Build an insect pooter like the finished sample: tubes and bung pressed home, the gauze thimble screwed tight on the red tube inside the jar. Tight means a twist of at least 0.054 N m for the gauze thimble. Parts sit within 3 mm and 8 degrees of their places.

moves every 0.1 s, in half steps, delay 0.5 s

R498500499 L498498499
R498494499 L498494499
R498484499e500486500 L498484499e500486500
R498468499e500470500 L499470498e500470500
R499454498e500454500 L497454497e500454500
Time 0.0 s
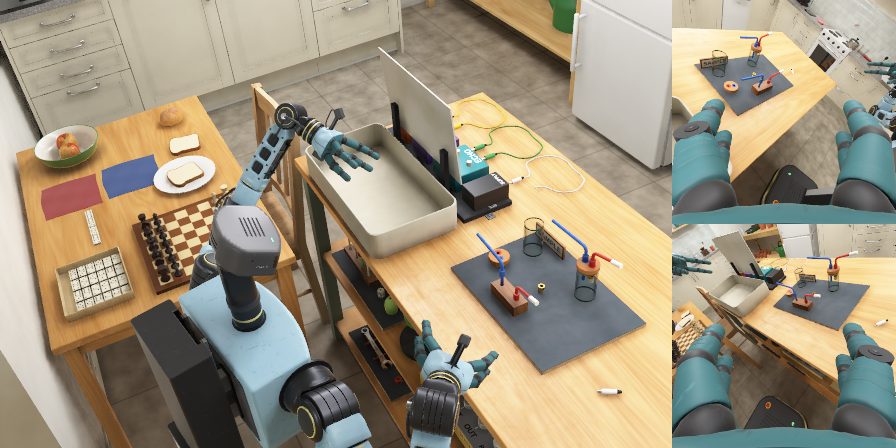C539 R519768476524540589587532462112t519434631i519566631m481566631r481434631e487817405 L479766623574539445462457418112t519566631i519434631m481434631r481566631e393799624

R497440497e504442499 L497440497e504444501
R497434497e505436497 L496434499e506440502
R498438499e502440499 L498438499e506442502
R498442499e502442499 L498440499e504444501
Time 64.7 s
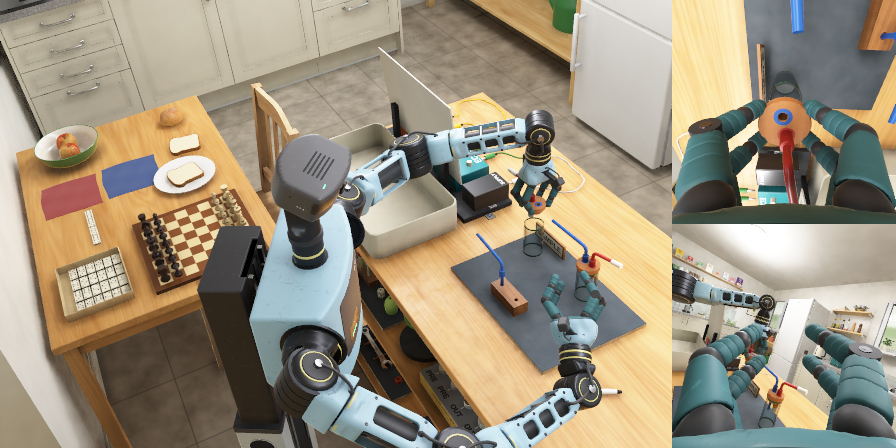C539 R582777520514459590590468471041t518472631i519528631m481528631r481472631e510784429 L585806620500600502410501456034t519526631i519475630m481476630r481526631e509763623

Li504527489m504527489r504471488
Li504527489m504527489r504471488
L497496497i504527489m504527489r504471488
Li504527489m504527489r504471488
Li504527489m504527489r504471488
Li504527489m504527489r504471488
Li504527489m504527489r504471488
Li504527489m504527489r504471488
Li504527489m504527489r504471488
L499504498499500502500i504527489m504527489r504471488
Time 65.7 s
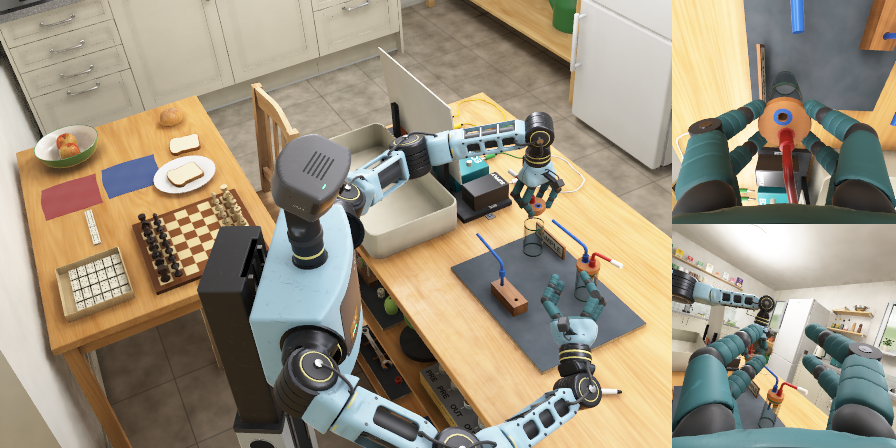C539 R582777520514459590590468471041t518472631i519528631m481528631r481472631e510784429 L585806619500600502410501456034t519526631i519475630m481475630r481526631e509763623

L497514497497500503500i504527489m504527489r504471488
L497528497i504527489m504527489r504471488
L497540497i504527489m504527489r504471488
L497542497i504527489m504527489r504471488
L497538497i504527489m504527489r504471488
L497530497i504527490m504527490r504471488
L497524497i504527490m504527490r504471488
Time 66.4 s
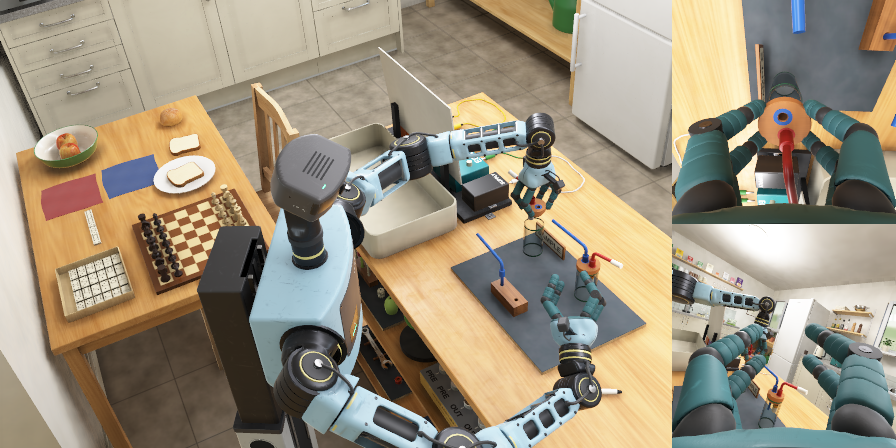C539 R582777519514459590590468471041t518472631i519528631m481528631r481472631e510784429 L585810619499600500410499456034t519526631i519475631m481475630r481526631e509764623

L498514499i504527490m504527490r504471488
Li504527489m504527489r504471488
L496500499i504527489m504527489r504471488
Li504527489m504527489r504471488
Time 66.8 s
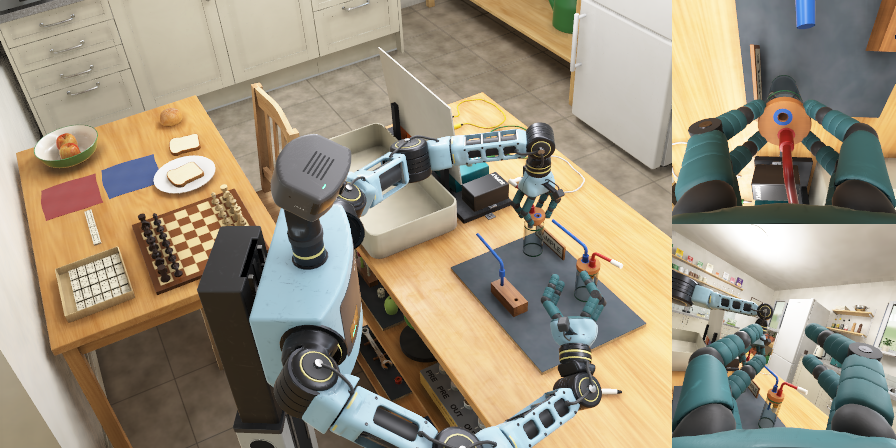C539 R582777520514459590590468471041t518472631i519528631m481528631r481472631e510784429 L585816619499600500410499456034t519526631i519475631m481475630r481526631e509766622

Li504527490m504527490r504471488
Lt499484495i504527490m504527490r504471488
L499500498t499478492i504535484m504535484r504463482
L499506498t499477491i504536482m504536482r503462480
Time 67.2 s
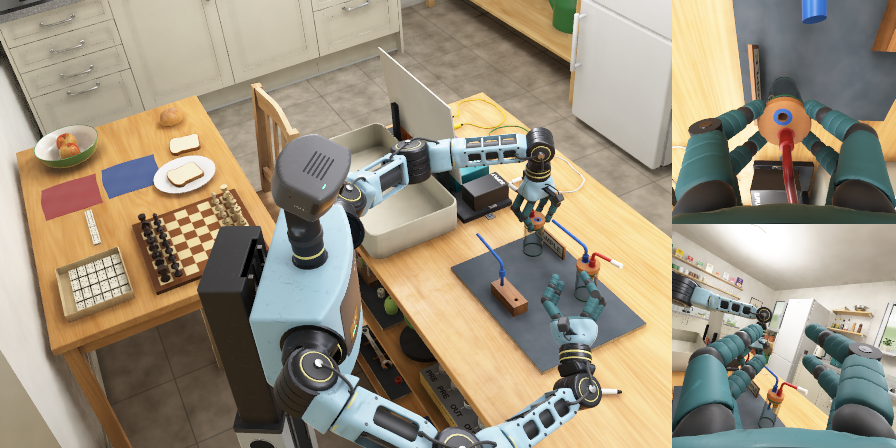C539 R582777519514459590590468471041t518472631i519528631m481528631r481472631e510784429 L585818619499600500410499456034t519526631i519475631m481475630r481526631e509767622

L497512497i504537482m504536482r503462480
L496516499i504537482m504536482r503462480
L496516499i504537482m504537482r503462481
L496520499t499477491i504538481m504538481r503461480
L498522499t499476491i504539480m503538480r503460479
L498522499t499475490i500540479m500539480r500461480
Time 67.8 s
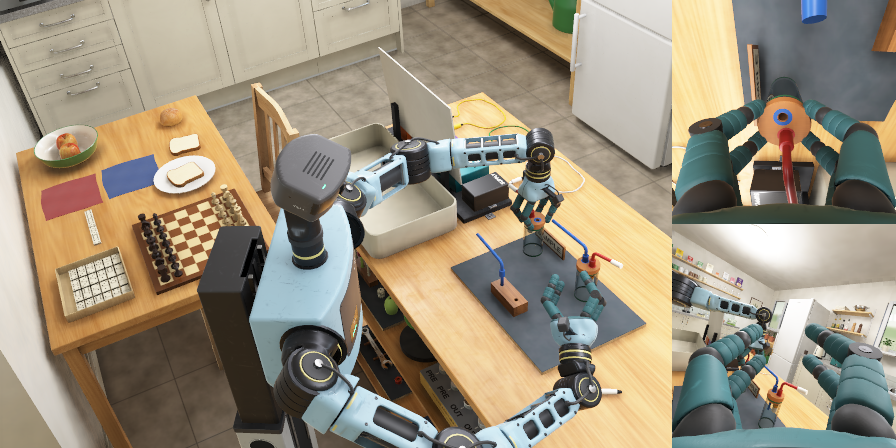C539 R582777520514459590590468471041t518472631i519528631m481528631r481472631e510784429 L585819619499600500410499456034t519525630i519475631m481475630r481525630e509767622

Lr500460479
hold
hold
L498510499t500487496i500522492m500522492r500478492
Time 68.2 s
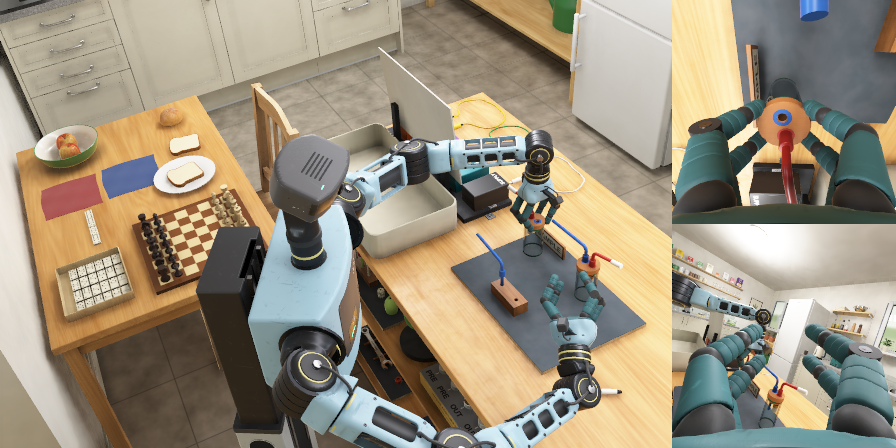C539 R581776519514459590590468471041t518472631i519528631m481528631r481472631e510784429 L585819619500600500410500456033t519525630i519475631m481475630r481525630e508767622

L498500499502500501500t500501500i500501500m500500499r500501500
L498498499t500502500i500498500m500498500r500502500
L498496499t500504500i500496500m500496500r500504500
L496490499i500497500r500502500
L497480497
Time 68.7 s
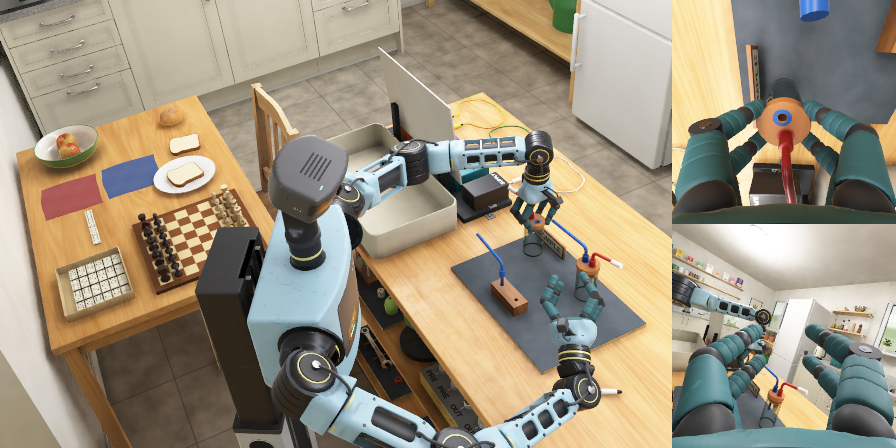C539 R581777519514459590590468471041t518472631i519528631m481528631r481472631e510784430 L585820619500600500410500456034t519525630i519475630m481475630r481525630e509767622

L497460497
L497444497
L497432497t499500500i500498500r500501500
L493424494t499501501m500498501
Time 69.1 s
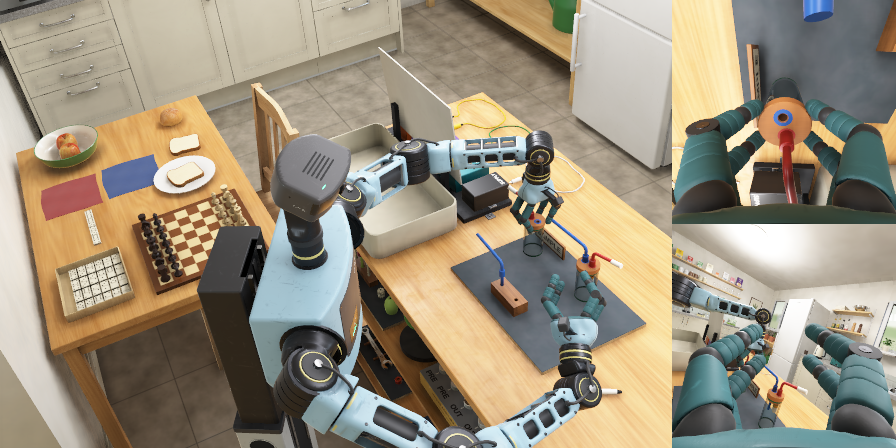C539 R582777520514459590590468471041t518472631i519528631m481528631r481472631e510784429 L585819619499600501410500456041t520529630i519472631m481472630r481529630e508767622

L484420483501500498500r500502501
L470422467t500501501m500498501
L449436444501500496500t500501501
L429456422
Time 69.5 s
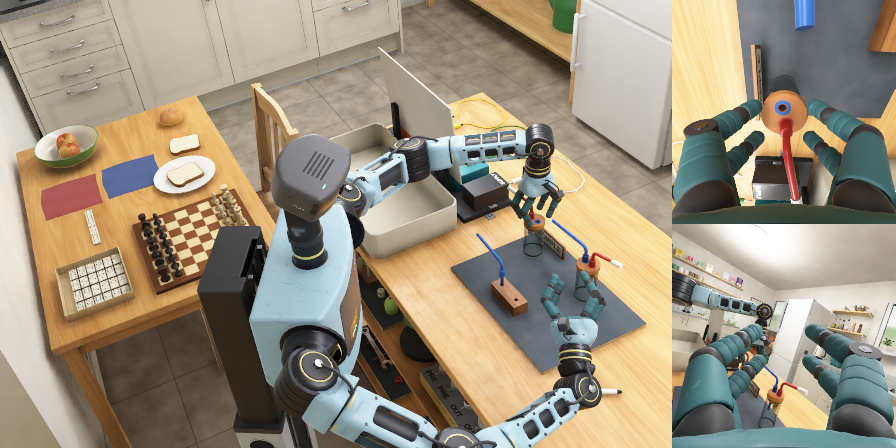C539 R582777519514459590590468471041t518472631i519528631m481528631r481472631e510784429 L585810619500600501410500456043t519530630i519470631m481471630r481529630e508765623

L413482404499502498500
L407508397i500499501
L409534397498504501500
L415556405496504505500
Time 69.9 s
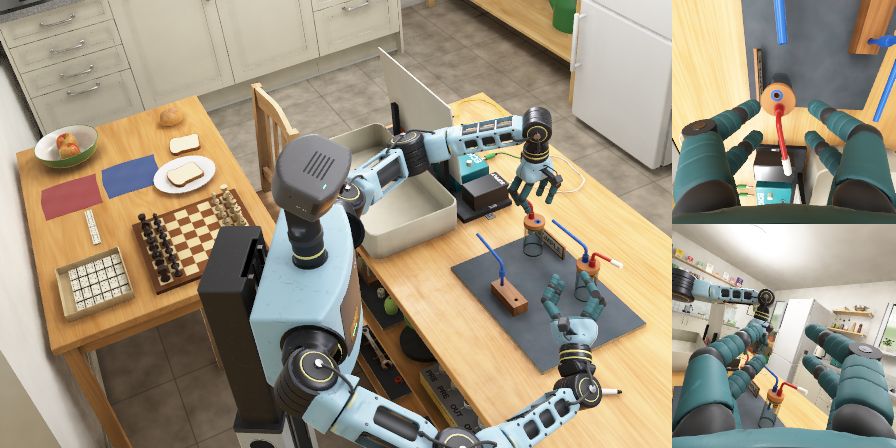C539 R582777520514459590590468471041t518472631i519528631m481528631r481472631e510784429 L581799615501600502410502456045t519531631i519469630m481469631r481531631e506762625

L431572422
L448578442496502507500
L467568464
L481550480
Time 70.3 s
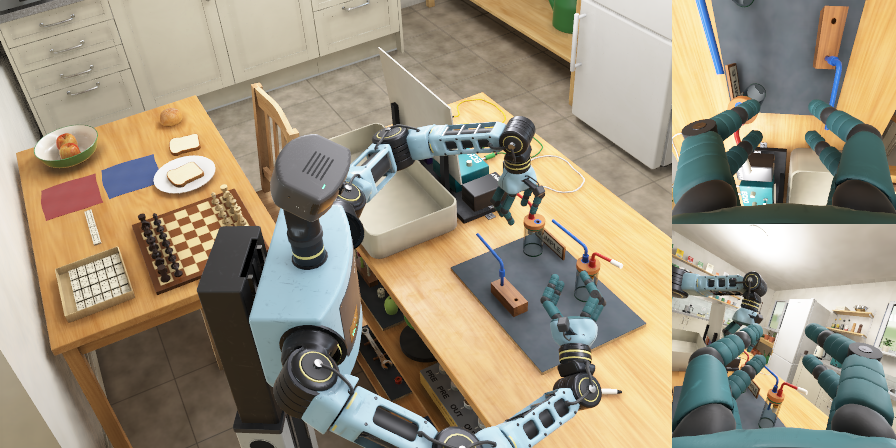C539 R582777519514459590590468472041t518472631i519528631m481528631r481472631e510784429 L567798599503600502410504457047t519531631i519469631m481469631r481531631e498760630

L490528491
L495512496
hold
hold
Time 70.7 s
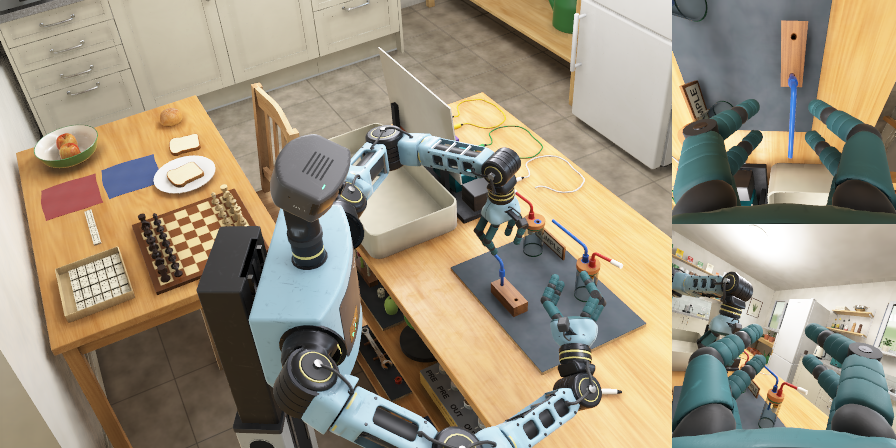C539 R582777519514459590590468471041t518472631i519528631m481528631r481472631e510784429 L557810588500600501409501458047t519531631i519468631m481469631r481531631e495762631

hold
L498508499t500495500i500505500m500505500r500495500
L499518498500502500500
L499534498t500495500i500506500m500505500r500495500
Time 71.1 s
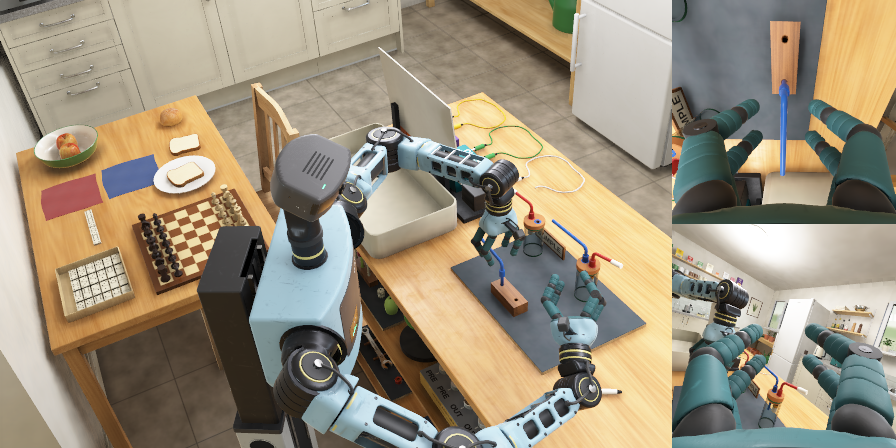C539 R582777520514459590590468471041t518472631i519528631m481528631r481472631e510784429 L556814587500600500409500458047t519531631i519468631m481469631r481531631e494762632

L499544498t500494500i500506500m500505500r500495500
L496544499501502498500t500494500i500506500m500505500r500495500
L496538499t500494500i500506500m500505500r500495500
L496528499t500494500i500506500m500505500r500495500
L499520498t500494500i500506500m500505500r500495500
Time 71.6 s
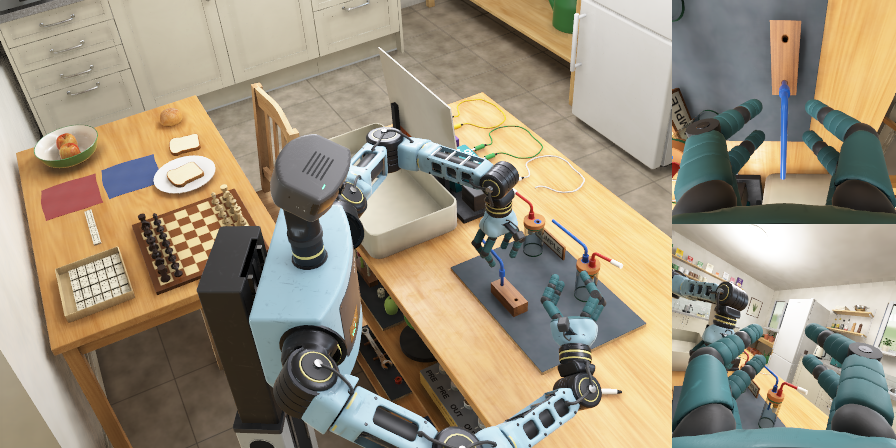C539 R582777520514459590590468471041t518472631i519528631m481528631r481472631e510784429 L557818587499600500409500459037t519526631i519473632m481473631r481527631e494763631

Lt500494500i500506500m500505500r500495500
Lt500494500i500506500m500505500r500495500
L498500499t500494500i500506500m500505500r500495500
Lt500494500i500506500m500505500r500495500
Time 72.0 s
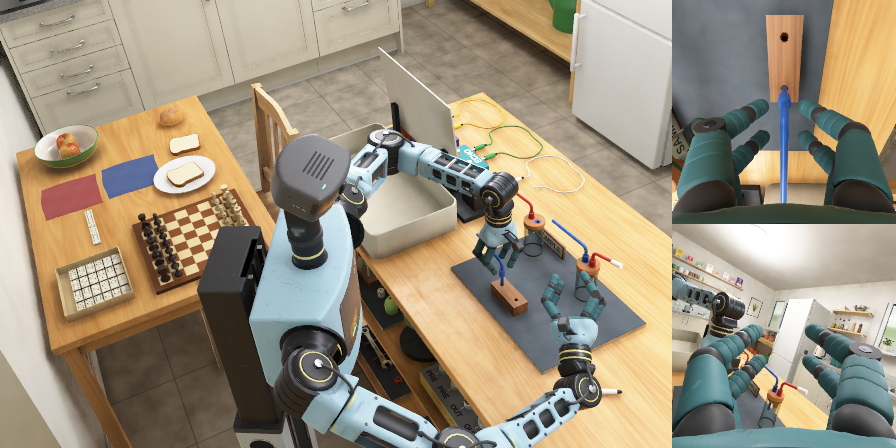C539 R582777520514459590590468471041t518472631i519528631m481528631r481472631e510784429 L557824587500600500408500460025t519520631i519479631m481478631r481522631e494764631

Lt500499499i500501499m500505500r500495500
Li500501499m500505500r500495500
Lm500505500r500495500
Lm500505500r500495500
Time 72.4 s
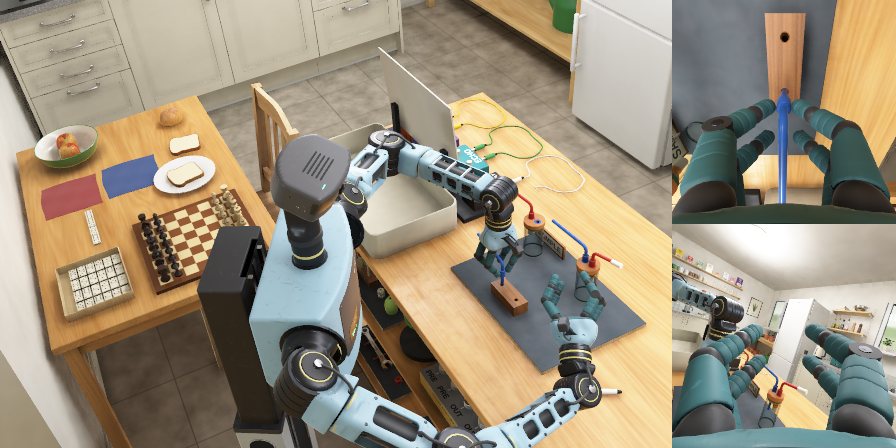C539 R582777519514459590590468471041t518472631i519528631m481528631r481472631e510784429 L557826587500600500408500460012t519513632i519485632m481483631r481517631e494765631

Lt500499500m500505500r500495500
Lm500505500r500495500
Lt500495498i500509497m500507497r500493497
Lt500484492i500525488m500521487r500478487
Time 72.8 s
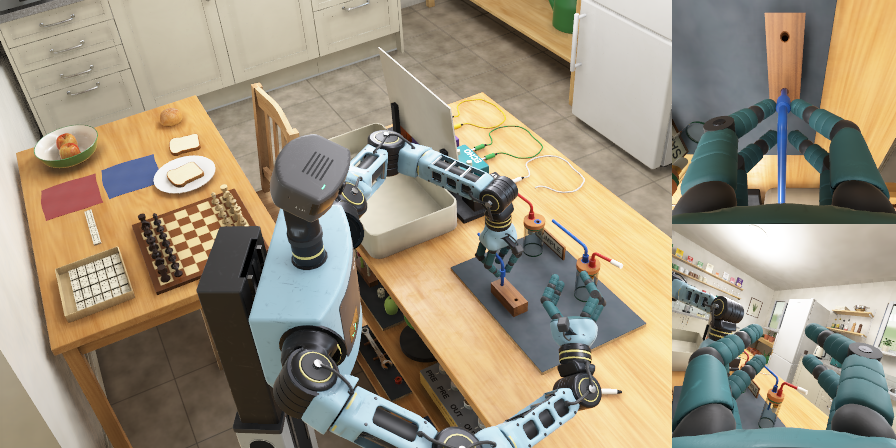C539 R582777519514459590590468471041t518472631i519528631m481528631r481472631e510784429 L557826587500600500408500460012t519514631i519485632m481489631r481511631e494765631

Lt500475485i500537476m500533474r500466474
Lt500473484i500539472m500536471r500464470
L497494497
L497486497
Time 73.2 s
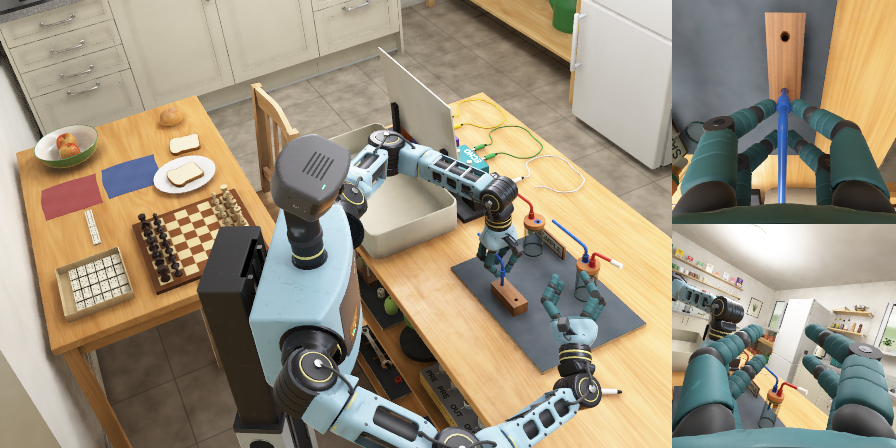C539 R582777519514459590590468471041t518472631i519528631m481528631r481472631e510784429 L557826587500600500408500460011t519513631i519486631m481493631r481507631e494765631

L497470497
L496452499500498500500
L498436499500488500500
L503424503501470498500
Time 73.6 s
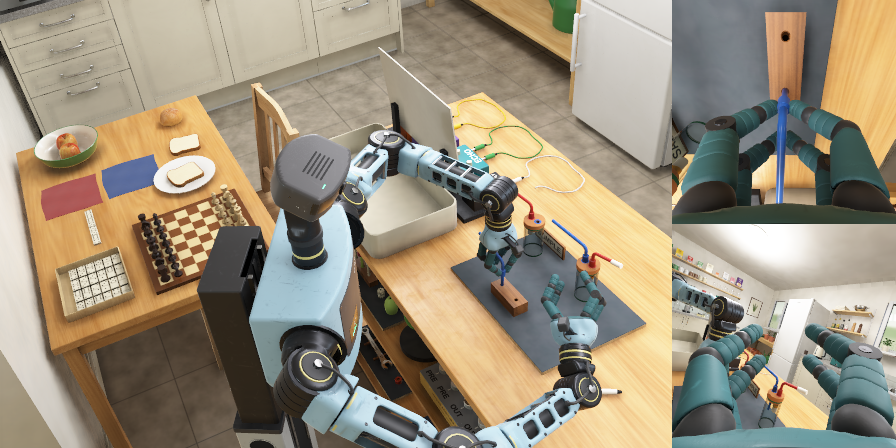C539 R582777520514459590590468471041t518472631i519528631m481528631r481472631e510784429 L557826587500600500408500460006t519511629i519488630m481496630r481505630e494765631

L509420507501444498500
L515422513499418496500
L524426519500400494500
L530430525500388494500
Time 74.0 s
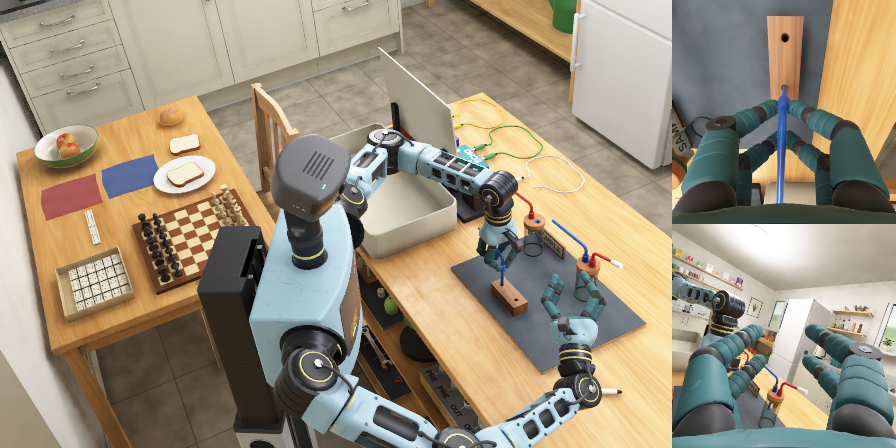C539 R582777520514459590590468471041t518472631i519528631m481528631r481472631e510784429 L557817587501600500410501456006t519510629i519488630m481496630r481505630e494763632

L535434529500384494500
L539440532498382493500
L542444535498380493500e531492486
L543446537495380495500e534494483
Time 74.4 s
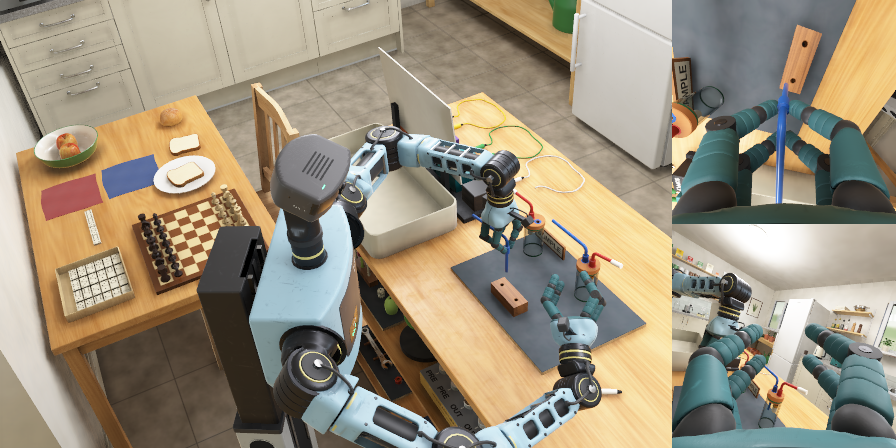C539 R582777519514459590590468471041t518472631i519528631m481528631r481472631e510784429 L559806589503600501434502425006t519510629i519488630m481496630r481505630e495761631

L545450538495380496500e537496479
L545452538495380496500
L546458536495380496500
L546462536495380496500e538488476
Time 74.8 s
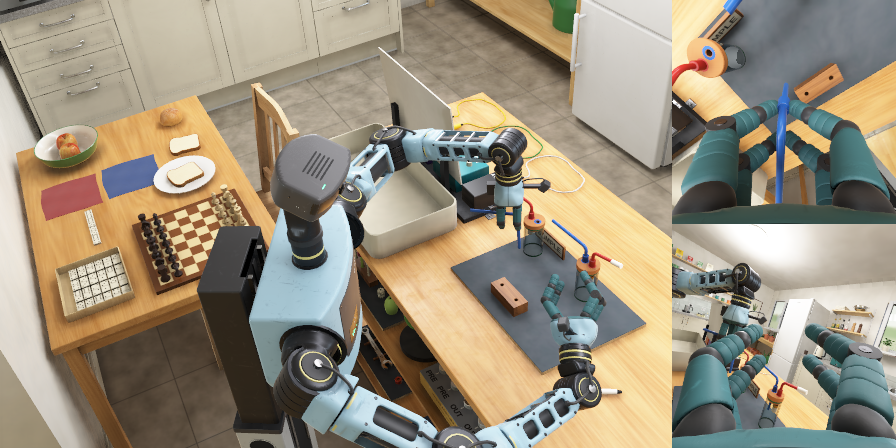C539 R582777520514459590590468471041t518472631i519528631m481528631r481472631e510784429 L566795595505600502497502400006t519510629i519488630m481496630r481505630e499761630

L544468535494382498500e538480476
L544474535494382500500e536474475
L542482535494380500500e537478473
L539490532493380502500
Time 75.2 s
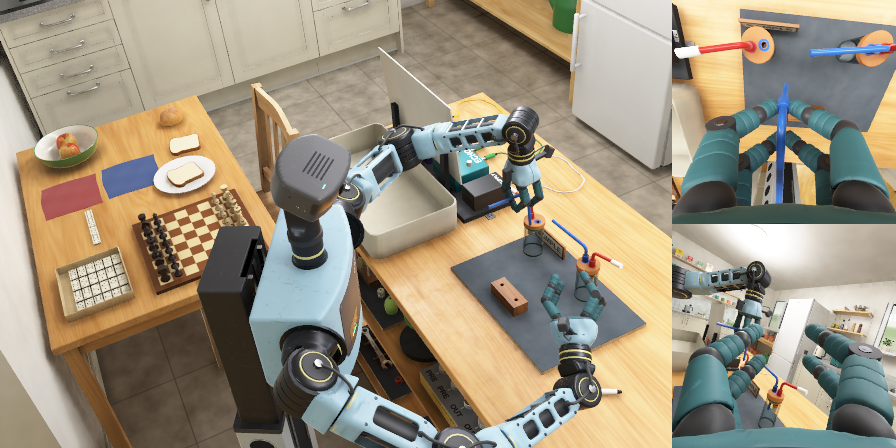C539 R582777520514459590590468471041t518472631i519528631m481528631r481472631e510784429 L576787603505600502569498428006t519510629i519488630m481496630r481505630e505760626

L534502528493384502500
L527514522495392505500
L518522516497412503500
L510522509497436503500
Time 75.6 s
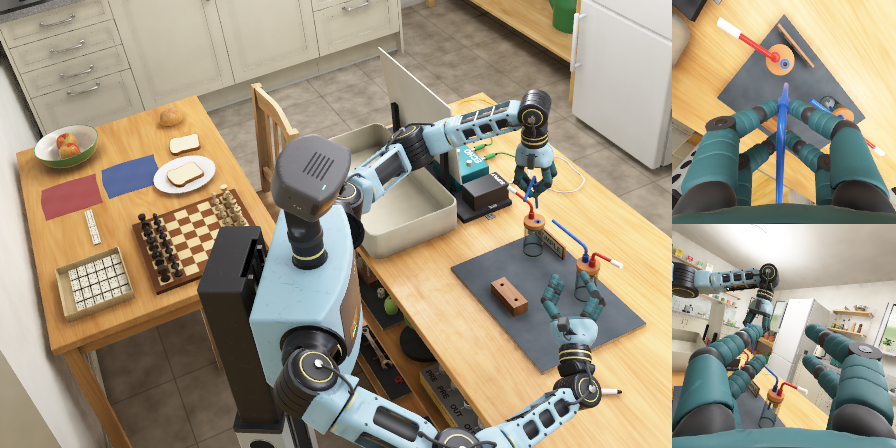C539 R582777519514459590590468471041t518472631i519528631m481528631r481472631e510784429 L584783609503600500599497489006t519510629i519488630m481496630r481505630e511756622

L503516503498460501500
L500508500
hold
Lt500476486i500538471
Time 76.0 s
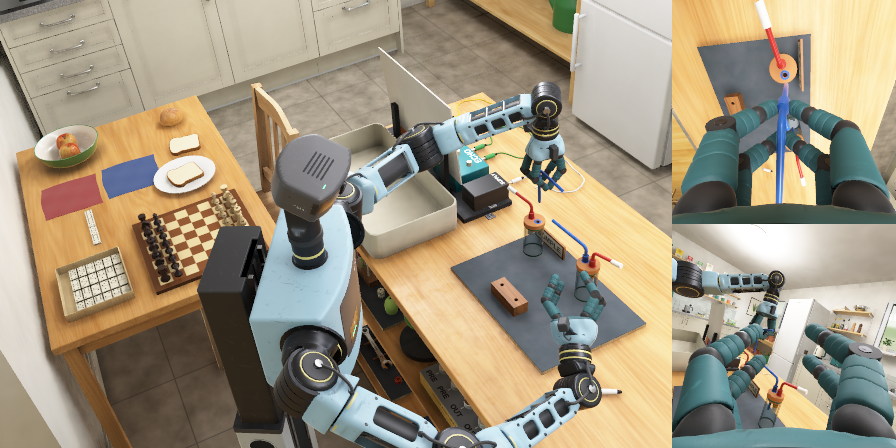C539 R582777520514459590590468471041t518472631i519528631m481528631r481472631e510784429 L588785612501600498590500543006t519510629i519488630m481496630r481505630e515756618

hold
hold
L499510498499496502500
L501524498498492506500
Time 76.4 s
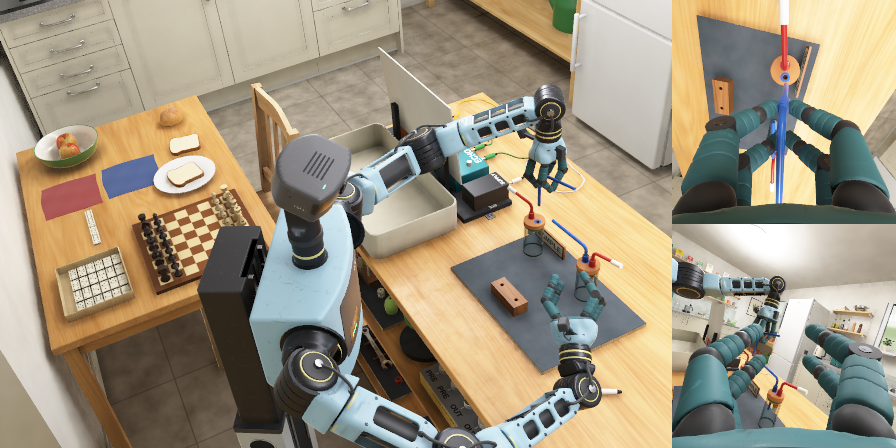C539 R582777520514459590590468471041t518472631i519528631m481528631r481472631e510784429 L589787613501600497582501558006t519510629i519488630m481496630r481505630e516756618

L501540498498492506500
L499550498
L496548499
L496542499
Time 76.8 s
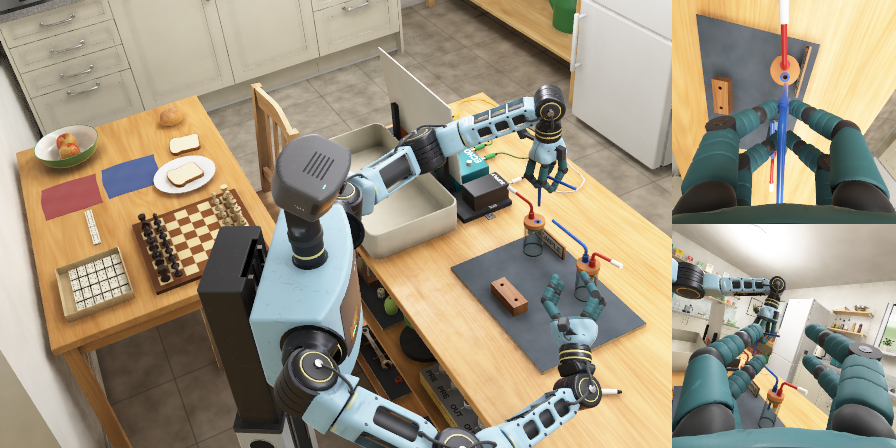C539 R582777519514459590590468471041t518472631i519528631m481528631r481472631e510784429 L589787613500600497581502558006t519511629i519489630m481496630r481505630e516757617

L496528499
L497520497
L497514497
L497512497
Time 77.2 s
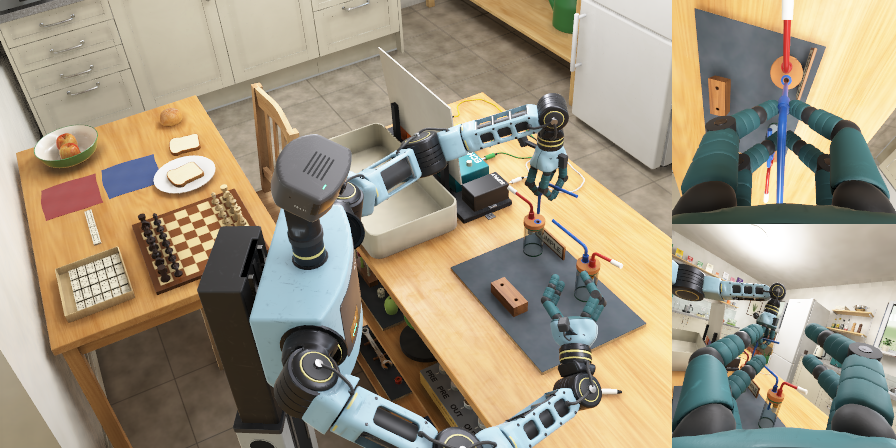C539 R582777520514459590590468471041t518472631i519528631m481528631r481472631e510784429 L590795613498600496579504561006t519511629i519489630m481496630r481505630e516759617

L498508499
hold
hold
L497498497
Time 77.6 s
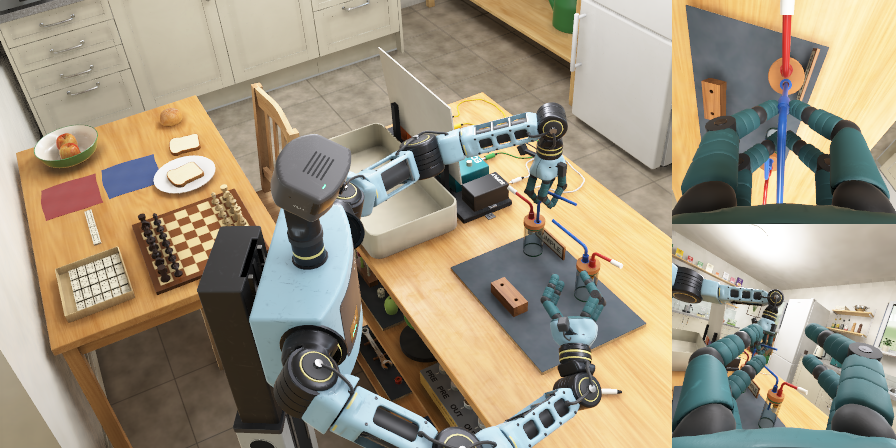C539 R582777519514459590590468471041t518472631i519528631m481528631r481472631e510784429 L589800613498600496579504561006t519511629i519489630m481496630r481505630e515761618

hold
hold
L497510497
L496526499
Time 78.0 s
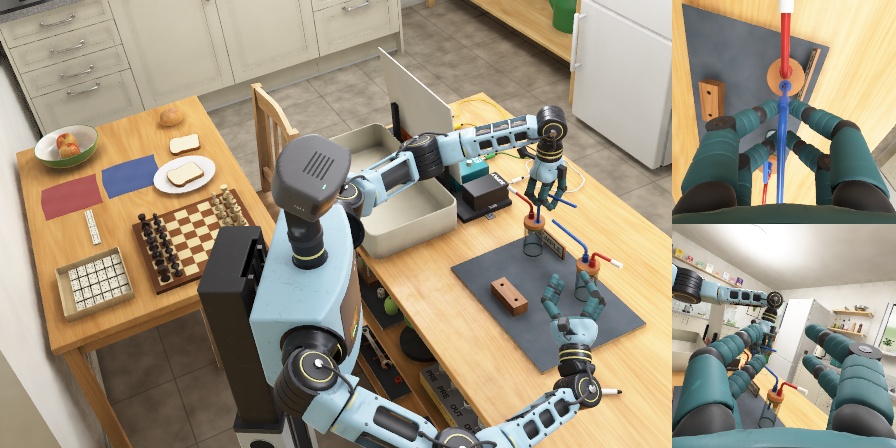C539 R582777520514459590590468471041t518472631i519528631m481528631r481472631e510784429 L590801613498600496579504561006t519511629i519489630m481496630r481505630e515761618

L496540499
L496548499
L497548497
L497544497
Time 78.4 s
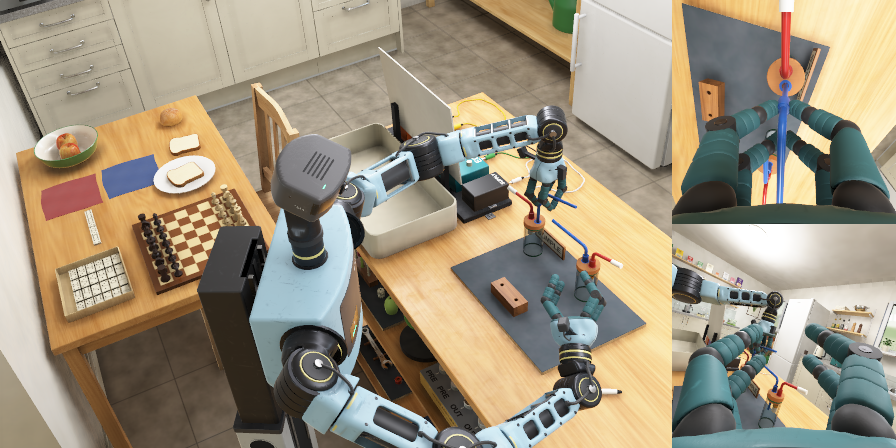C539 R582777519514459590590468471041t518472631i519528631m481528631r481472631e510784429 L590802613498600496579504561006t519511629i519489630m481496630r481505630e515761618

L497536497
L496528499
L496524499
L498522499
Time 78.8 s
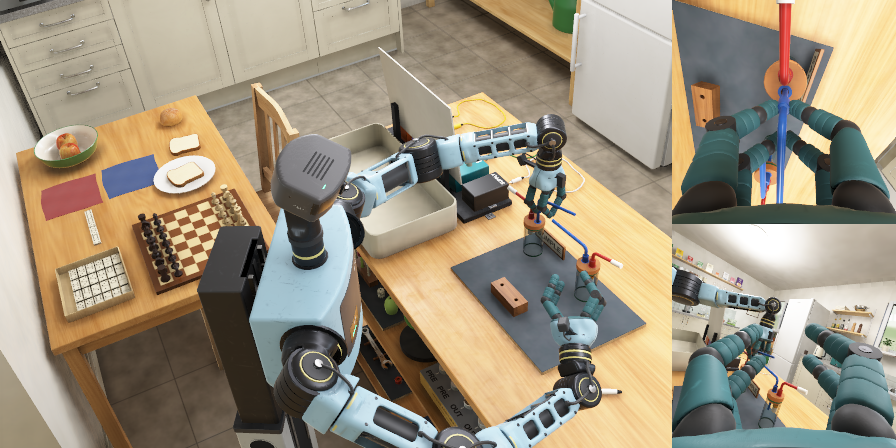C539 R582777520514459590590468471041t518472631i519528631m481528631r481472631e510784429 L589810613498600496579504561006t519511629i519489630m481496630r481505630e514764618

L498524499
L498530499
L498528499t500475486i500537474
hold
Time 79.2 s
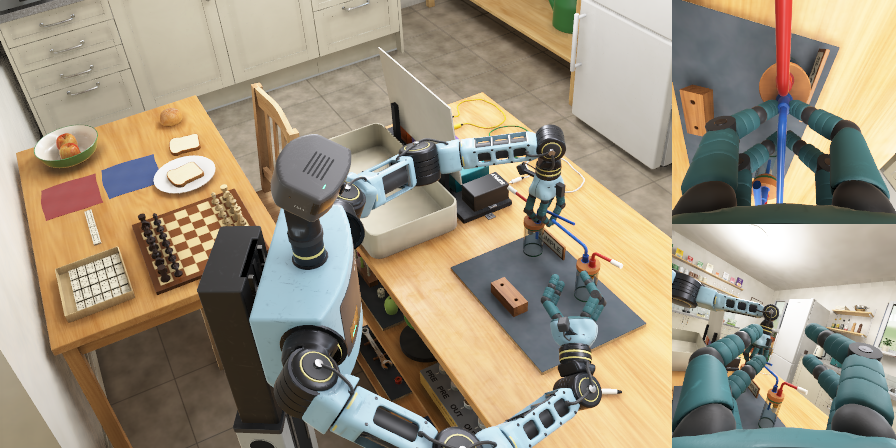C539 R582777519514459590590468471041t518472631i519528631m481528631r481472631e510784429 L589815613498600496579504561005t519511629i519489630m481496630r481505630e514766618

hold
L498510499500500500500t500481490i500529482m500528480r500472480
L498498499t500493498i500511496m500510495r500489495
L498492499t500501500i500499500m500499500r500501500
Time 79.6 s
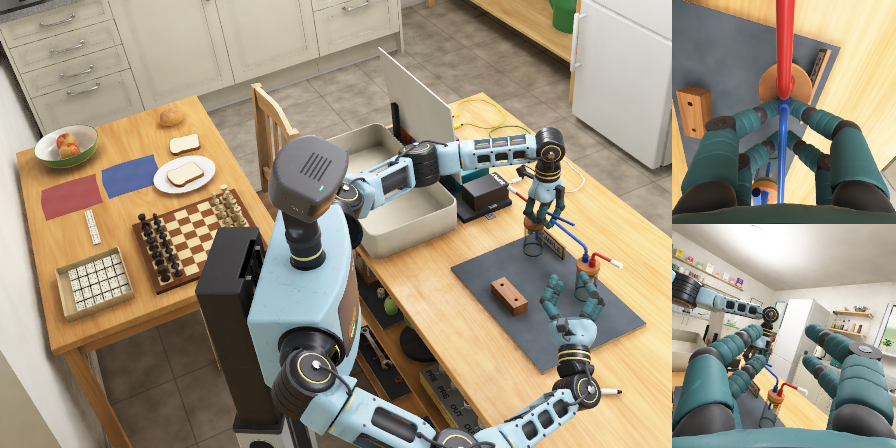C539 R581776519514459590590468471041t518472631i519528631m481528631r481472631e510784430 L589815613498600497579503561004t519511629i519490629m481496630r481505630e514766618

L496488499t500503500i500497500m500497500r500503500
L496482499t500505500i500496500m500495500r500505500
L494470498t500517501i500484500m500481500r500520500
L494450498501500498500t500517502i500483501m500481501
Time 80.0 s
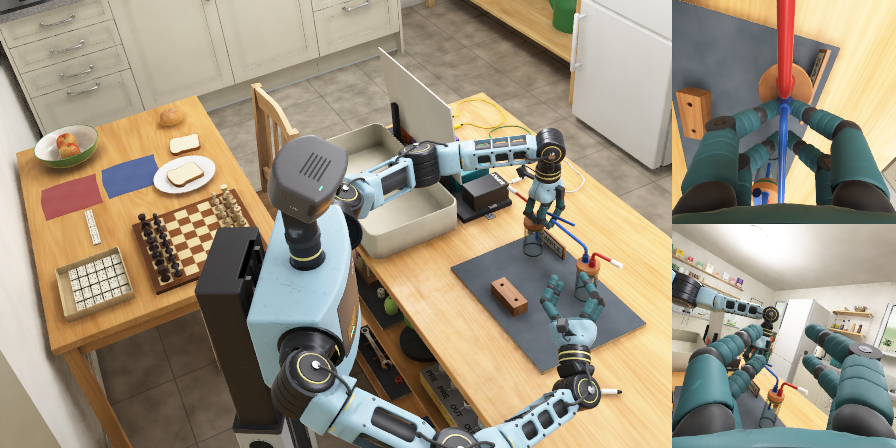C539 R582777519514459590590468471041t518472631i519528631m481528631r481472631e510784430 L589815613498600498579503561006t519511629i519489630m481495630r481505630e514766617

L495434496t500510501i500488501m500484501r500516500
L493422496i500496500r500508500
L489416495m500496500
L476414491
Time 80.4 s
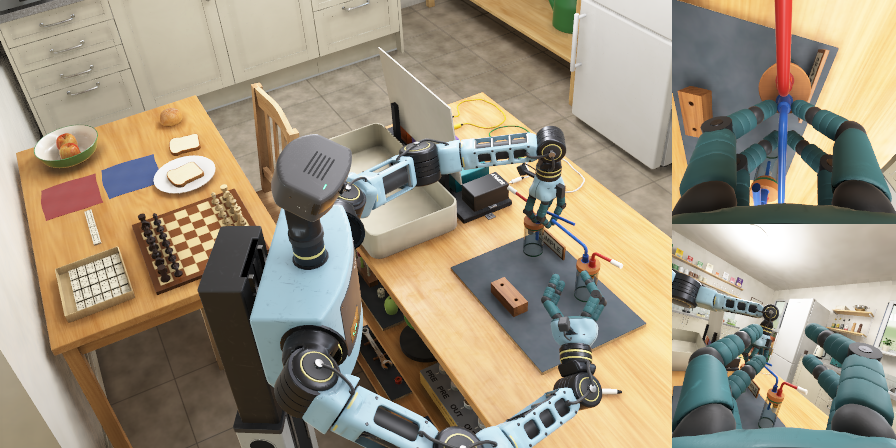C539 R582777520514459590590468471041t518472631i519528631m481528631r481472631e510784429 L589813613498600497579503561018t519518630i519483630m481489630r481512631e514765618

L463418485
L461434485
L466454486
L477474492
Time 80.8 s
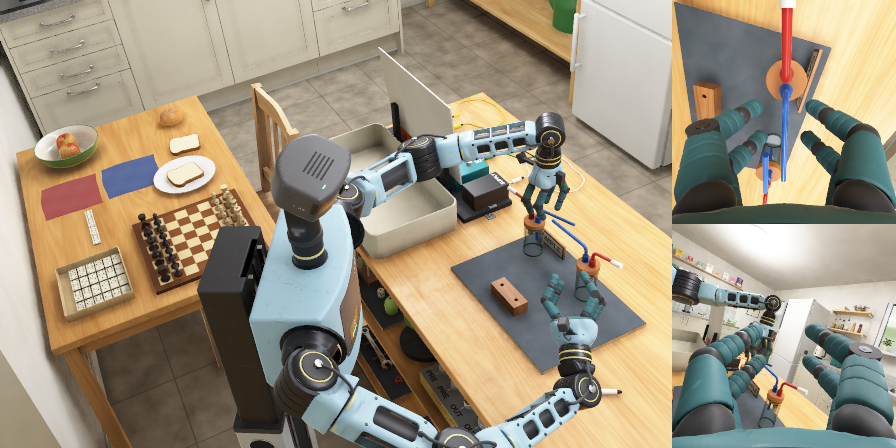C539 R582777519514459590590468471041t518472631i519528631m481528631r481472631e510784429 L589801613499600497579503561040t519528631i519472631m481473631r481527631e514762619

hold
hold
hold
hold
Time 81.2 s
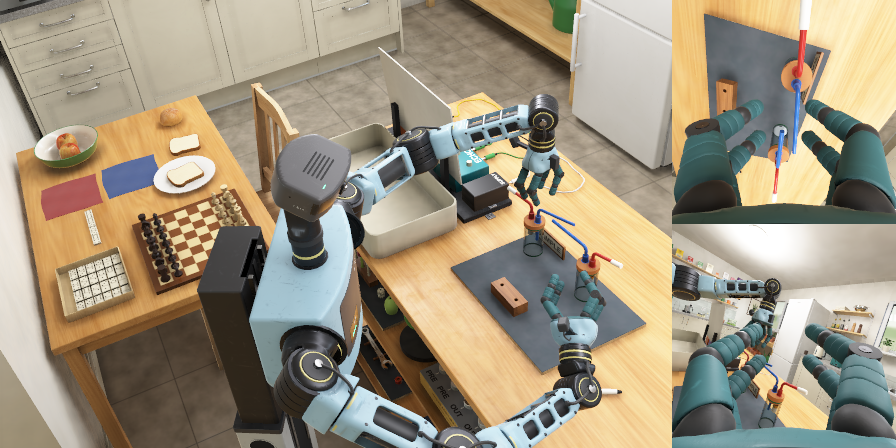C539 R582777519514459590590468471041t518472631i519528631m481528631r481472631e510784429 L583789611499600498579502561039t519528631i519472631m481472631r481527631e511759621

hold
hold
hold
hold
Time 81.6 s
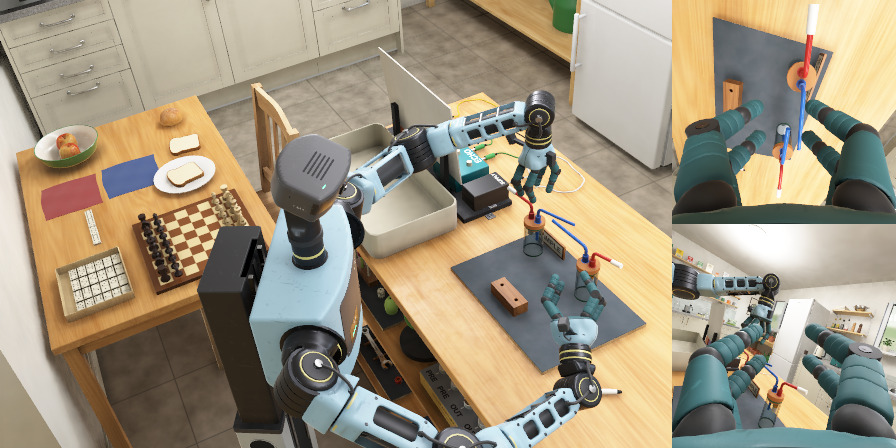C539 R582777520514459590590468471041t518472631i519528631m481528631r481472631e510784429 L582788611499600497579503561039t519528631i519472631m481472631r481527631e511758622

hold
hold
hold
hold
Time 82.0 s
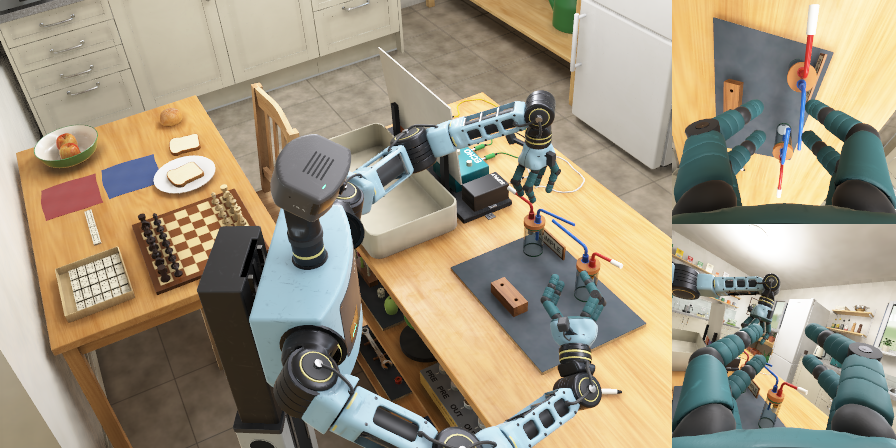C539 R582777520514459590590468471041t518472631i519528631m481528631r481472631e510784429 L582788611498600497579503561039t519528631i519472631m481472631r481527631e511758622

hold
hold
hold
hold
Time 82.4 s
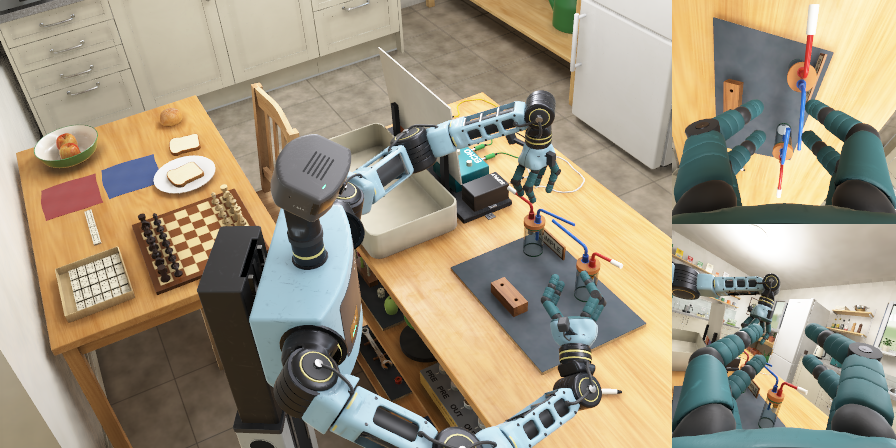C539 R582777520514459590590468471041t518472631i519528631m481528631r481472631e510784429 L582788611498600497579503561039t519528631i519472631m481472631r481527631e511758622

done
